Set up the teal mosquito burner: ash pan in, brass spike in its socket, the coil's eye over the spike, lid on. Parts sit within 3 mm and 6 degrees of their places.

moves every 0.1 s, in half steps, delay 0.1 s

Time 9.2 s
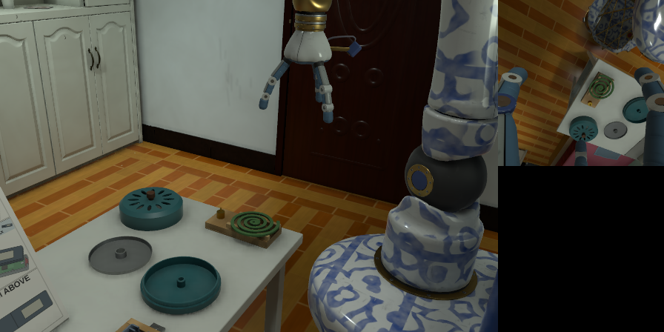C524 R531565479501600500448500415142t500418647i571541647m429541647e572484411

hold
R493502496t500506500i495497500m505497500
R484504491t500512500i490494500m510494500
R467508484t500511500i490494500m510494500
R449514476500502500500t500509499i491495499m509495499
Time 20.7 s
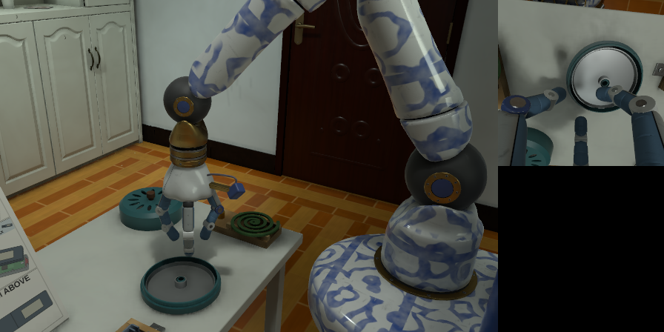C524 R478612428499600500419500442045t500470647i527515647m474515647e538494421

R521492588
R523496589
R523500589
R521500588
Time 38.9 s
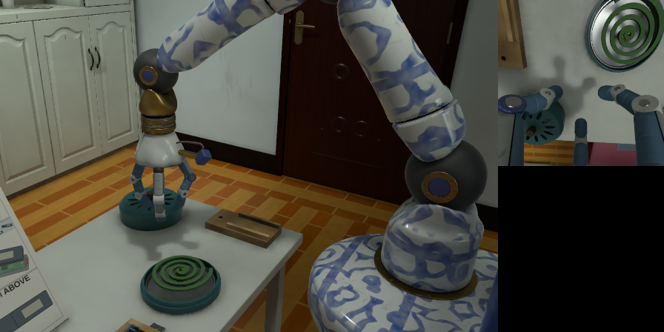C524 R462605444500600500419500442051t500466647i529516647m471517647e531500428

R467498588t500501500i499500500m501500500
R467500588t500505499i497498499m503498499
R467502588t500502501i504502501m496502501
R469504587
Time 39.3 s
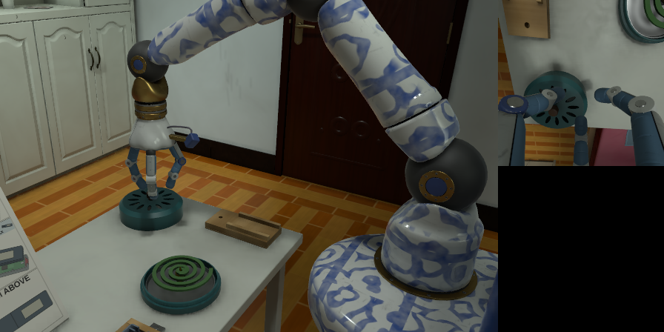C524 R455605463500600500419500442042t500469646i524514646m476514646e526507437

R473508573
R479512556
R487514534
R495514517
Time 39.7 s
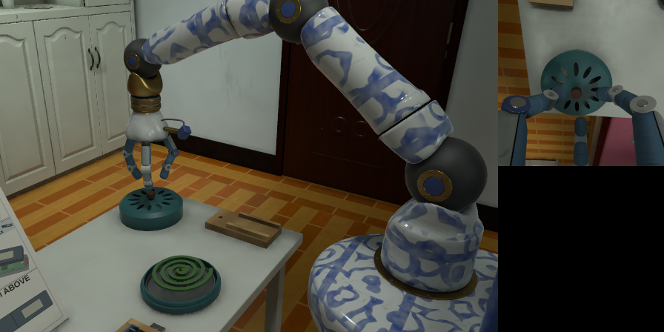C524 R450607477501600500419500442046t500469647i527516646m473515647e521517445

R496510505
hold
hold
hold
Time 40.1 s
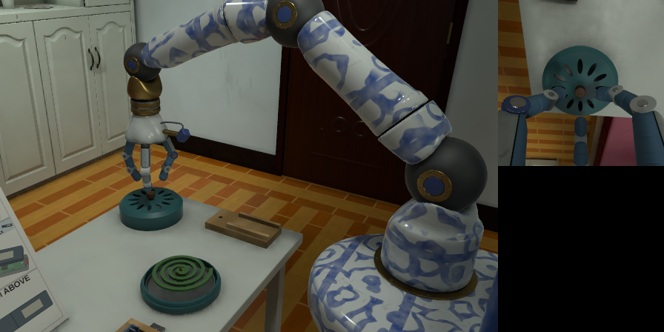C524 R450609478500600500419500442046t500469647i527516646m473515647e520519446

R500512500t500504500i498499500m502499500
R499526502t500506500i496498500m504498500
R499536502t500506500m504498500
R499536502t500506500i496497500m504498500
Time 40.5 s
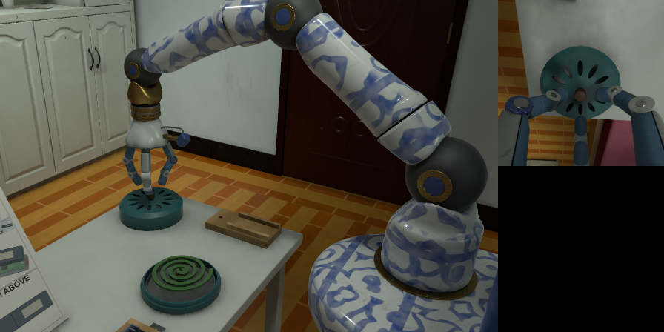C524 R450613478500600500419500442040t500473647i525515647m475514647e519520446

R500528500t500506500i496497500m504498500
R500518500t500506500i496497500m504498500
R502508501t500506500i496498500m504498500
Rt500506500i496498500m504498500
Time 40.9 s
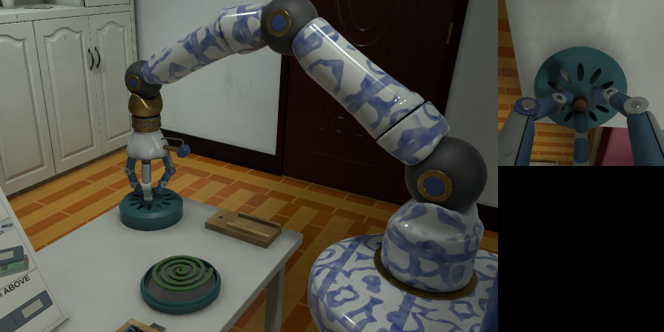C524 R450618478500600500419500442028t500481647i520512647m479512647e518522447

Rt500506500i496498500m504497500
Rt500506500i496498500m504497500
Rt500501499i496498500m504497500
Rt500499499i496498500m505498500
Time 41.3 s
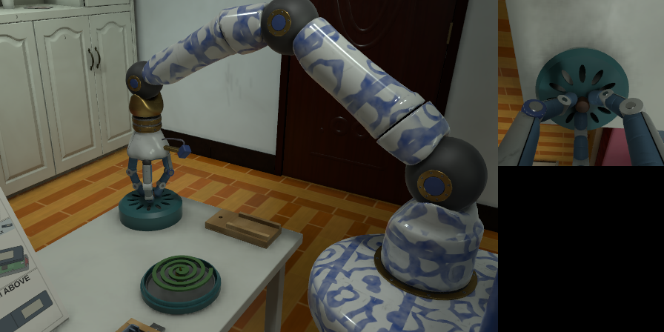C524 R450618479500600500419500442018t500487647i516509647m484509647e518522447

Ri495497500m505498500
Rt500505498i495497497m505498497
Rt500513495i486492492m513493492
Rt500519490i478488485m522488485
Rt500519490i477487484m523487484
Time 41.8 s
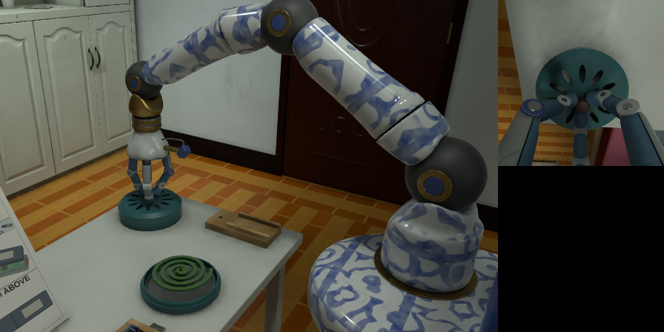C524 R450618479500600500419500442014t500487646i514508647m486508646e518522447

Ri477487484m523487484
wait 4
R500496500
hold
hold
R501488498
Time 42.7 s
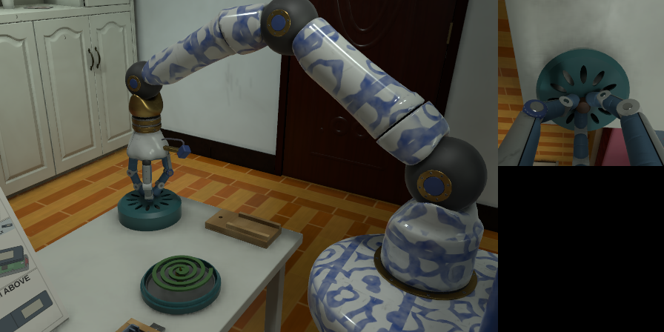C524 R450618479500600500419500442012t500489646i514508646m487508646e518522447

R501476498
R505454491
R510438482
R517430457i477488485m523488485
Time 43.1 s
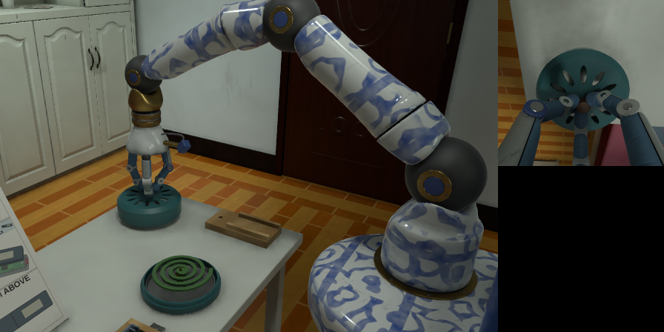C524 R450614478500600500419500442012t500489646i514508646m487508646e519520446

R527436433
R537450415
R540466410
R540480404
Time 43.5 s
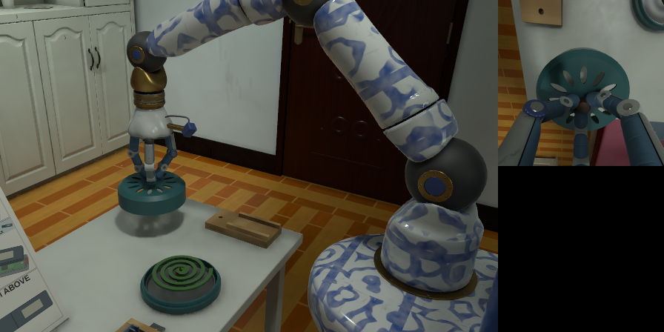C524 R454602468500600501419500442012t500489646i513508646m487508646e526508438

R543488402
R543494402
R540496404
R540500404t500517490m524489485
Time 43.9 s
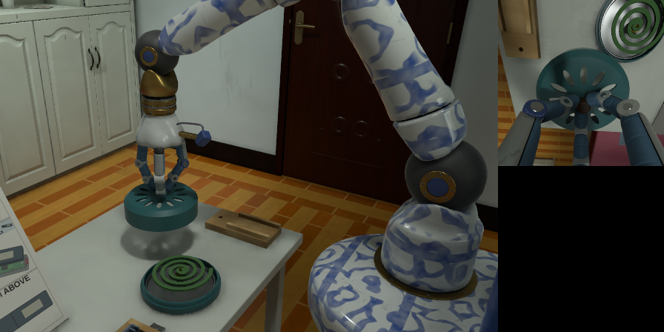C524 R463598446499600501419500442012t500489646i513508646m487508646e534498428

R542502404
R540508410
R535516419
R526524437
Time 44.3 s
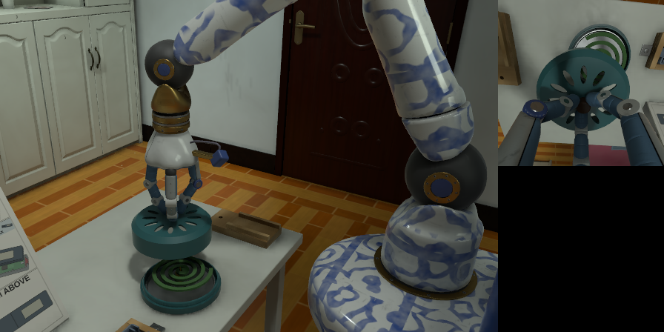C524 R471599426499600501419500442012t500489646i514508646m487508646e540493420

R517530457i476488485
R509526478
R504520493
R501508498
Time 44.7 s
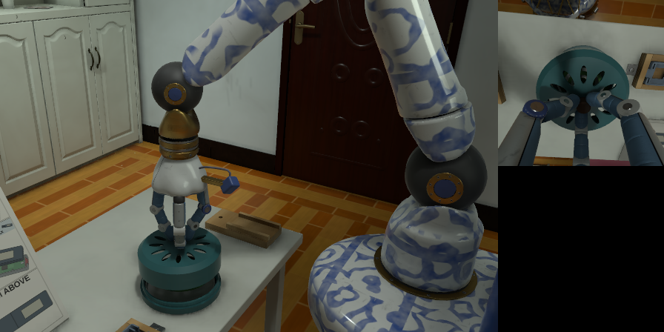C524 R475605416500600501419500442012t500490645i513509646m487508646e540492417

R500502500
hold
hold
hold
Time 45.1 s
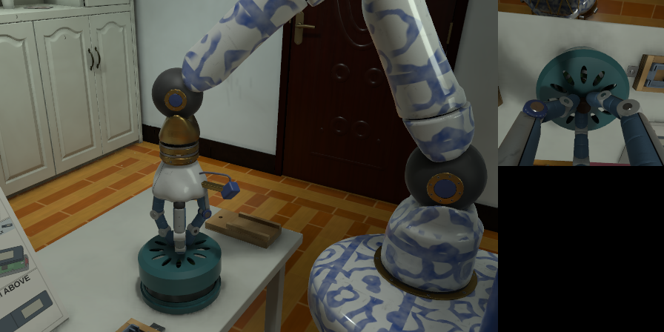C524 R475607415500600500419500442012t500490645i513509646m487508646e539493417

hold
R502500501
R501506502i476489484m524489485
R501508502
R500508500
R500508500
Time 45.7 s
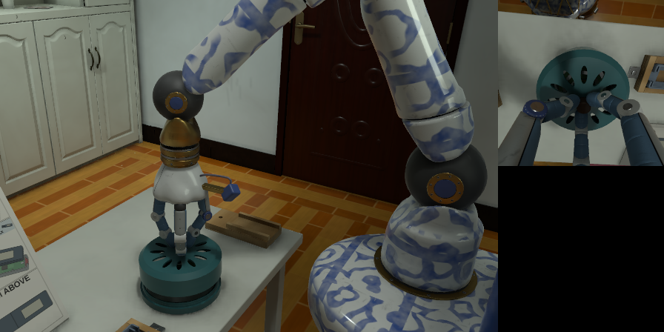C524 R476608416500600500419500442012t500490645i513509646m487508646e539493417

R500508500
R500506500
R500506500
R500508500
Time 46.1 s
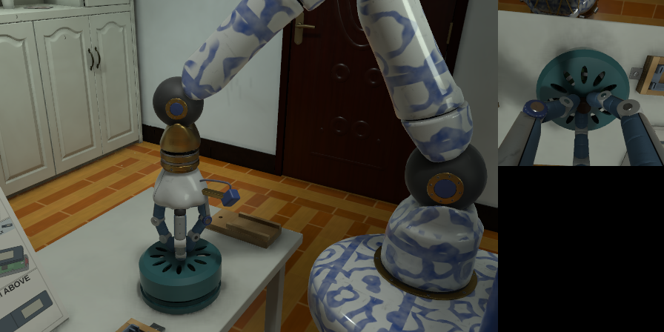C524 R476610416500600500419500442012t500490645i513509646m487508646e537494418

R500508500
R500508500m525490484
R502508501
R502508501
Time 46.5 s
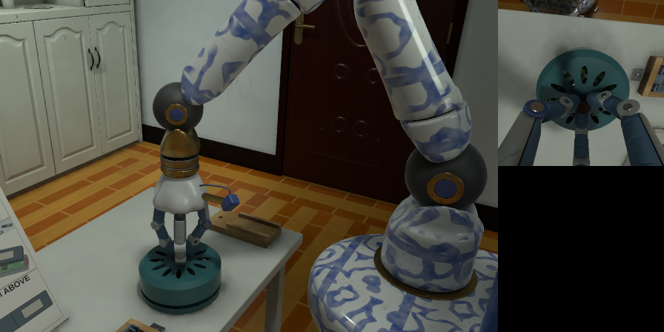C524 R475613416500600500419500441012t500490645i513509646m487509646e536495418

R500506500
hold
R500500500
hold
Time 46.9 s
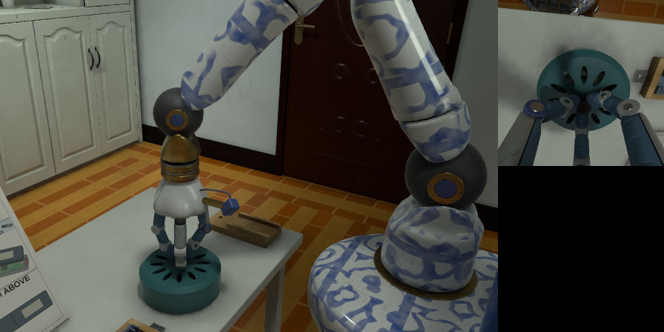C524 R475614416500600500419500441012t500490645i513509646m487509646e535495418

Ri476489484m524490485
R500500500t500513493i481492489m518492490
Rt500504498i493497497m507497497
R500498500t500499500i501500500m499500500
Rt500499500i501500500m499501500
Rt500498500i501501500m499501500
R502496501t500498500i501501500m499501500
R502490501t500492500i504503500m496503500
R500482500t500486500i510505499m490505499
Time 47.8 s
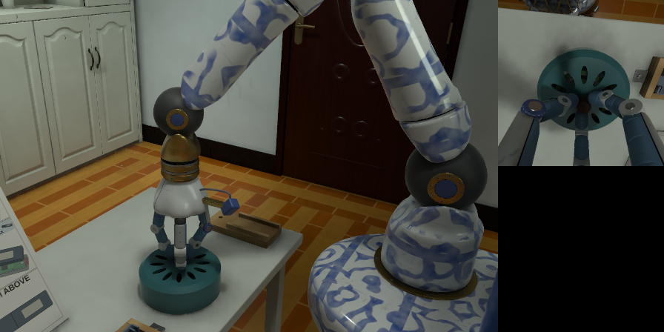C524 R476614416500600500419500442018t500487646i516511647m484510647e535495418

R500472500t500482501i514507500m486507500
R502454501t500481501i516508500m484508500
R504438499t500481500i516509500m483509500
R507430498t500481500i516509500m483509500
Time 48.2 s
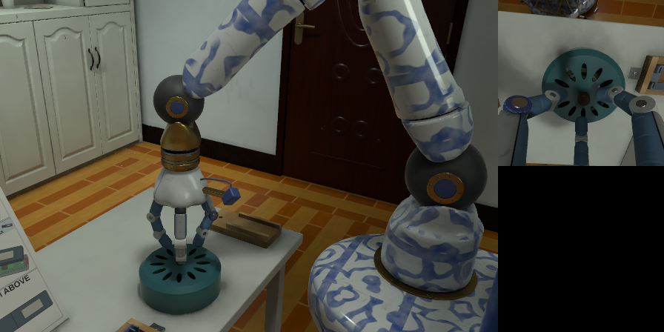C524 R476608416500600500419500442049t500469647i528517647m472517647e539493417

R509430499t500482500i517509500m483509500
R511432499t500482500i517509500m483509500
R515434500t500482500i517509500m484509500
R520440498t500482500i517510500m484510500
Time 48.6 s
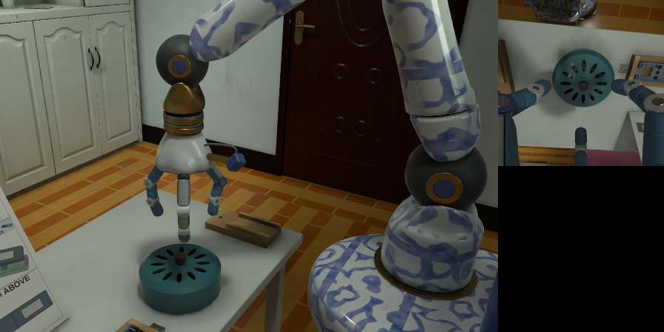C524 R477593416499600500419500442094t500446647i548527647m452527647e548489414

R520450498t500481500i516510500m484510500
R515466498t500486500i513508499m487508499
R511480499
R506492500t500494500
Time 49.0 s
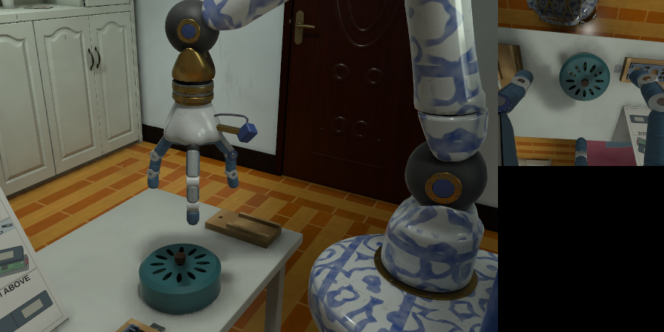C524 R481583415499600500419500442140t500423647i568539647m432539647e556486411

hold
Rt500499499
hold
hold
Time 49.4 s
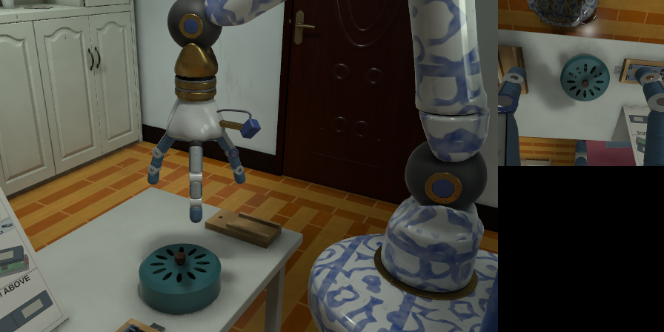C524 R482582415500600500419500442142t500417647i571541646m430541646e557486411

hold
hold
hold
hold
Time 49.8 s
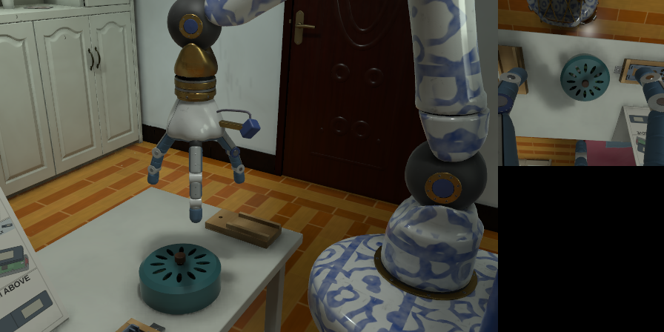C524 R482582415500600500419500442142t500418646i571541646m430541646e557486411

hold
hold
hold
hold
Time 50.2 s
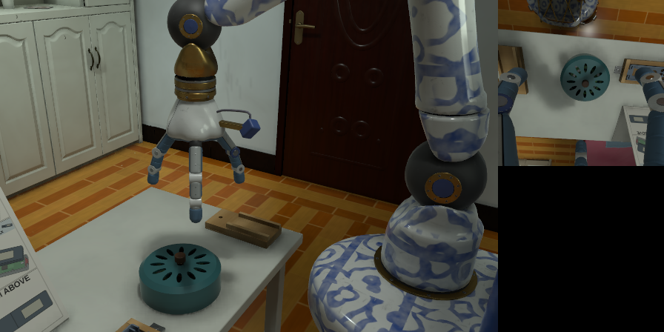C524 R482582415500600500419500442142t500418646i571541646m430541646e557486411

done
